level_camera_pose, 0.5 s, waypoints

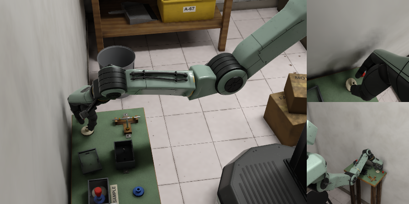R -213 891 828, 0 100 0, -75 0 66, 11, tips 19 35 148, 21 77 150, 8 53 90, -14 49 80. Base. Camera 932, 0 69 72, 100 0 0
R447723457500600500425500566011t500500500i500500500m500500500r500500500 B500500500

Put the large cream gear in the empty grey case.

R447727457500600500425500566008t500503500i500498500m500499500
